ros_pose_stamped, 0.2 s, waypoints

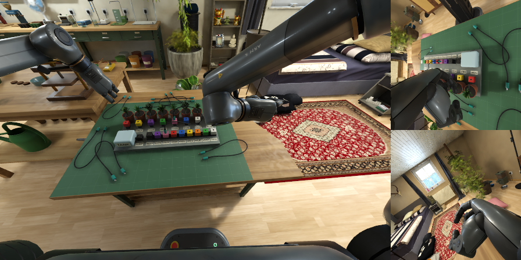R 502 -244 264, 83 -43 -35, -47 -88 -1, 5, tips 17 31 107, 25 62 109, 6 44 75, -13 40 66. L 641 365 209, 57 18 -80, 45 74 50, 5, tips 17 -31 108, 25 -61 109, 6 -44 75, -13 -40 66. Base. Head -1 47. Camera 129 -2 526, 68 -2 -74, -3 -100 0
right_pose: {position: {x: 0.5016, y: -0.2444, z: 0.2640}, orientation: {x: 0.797, y: -0.201, z: 0.554, w: 0.132}}
right_gripper: {position: 0.0055}
right_thumb: {thumb_x: 0.0173, thumb_y: 0.0311, thumb_z: 0.1073}
right_index: {index_x: 0.0253, index_y: 0.0620, index_z: 0.1086}
right_middle: {middle_x: 0.0056, middle_y: 0.0441, middle_z: 0.0749}
right_ring: {ring_x: -0.0131, ring_y: 0.0404, ring_z: 0.0664}
left_pose: {position: {x: 0.6409, y: 0.3647, z: 0.2091}, orientation: {x: 0.305, y: 0.898, z: 0.189, w: 0.255}}
left_gripper: {position: 0.0053}
left_thumb: {thumb_x: 0.0172, thumb_y: -0.0310, thumb_z: 0.1075}
left_index: {index_x: 0.0253, index_y: -0.0615, index_z: 0.1093}
left_middle: {middle_x: 0.0056, middle_y: -0.0441, middle_z: 0.0749}
left_ring: {ring_x: -0.0131, ring_y: -0.0400, ring_z: 0.0664}
base: {forward: 0.0000, left: 0.0000, turn_left: 0.000}
head: {pan: -0.026, tilt: 0.828}

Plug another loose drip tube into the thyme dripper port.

right_pose: {position: {x: 0.5018, y: -0.2445, z: 0.2638}, orientation: {x: 0.797, y: -0.201, z: 0.554, w: 0.132}}
right_gripper: {position: 0.0054}
right_thumb: {thumb_x: 0.0168, thumb_y: 0.0306, thumb_z: 0.1072}
right_index: {index_x: 0.0253, index_y: 0.0621, index_z: 0.1085}
right_middle: {middle_x: 0.0056, middle_y: 0.0441, middle_z: 0.0750}
right_ring: {ring_x: -0.0132, ring_y: 0.0404, ring_z: 0.0665}
left_pose: {position: {x: 0.6451, y: 0.3895, z: 0.1942}, orientation: {x: 0.242, y: 0.920, z: 0.153, w: 0.268}}
left_gripper: {position: 0.0051}
left_thumb: {thumb_x: 0.0165, thumb_y: -0.0309, thumb_z: 0.1076}
left_index: {index_x: 0.0252, index_y: -0.0615, index_z: 0.1093}
left_middle: {middle_x: 0.0056, middle_y: -0.0442, middle_z: 0.0743}
left_ring: {ring_x: -0.0133, ring_y: -0.0402, ring_z: 0.0659}
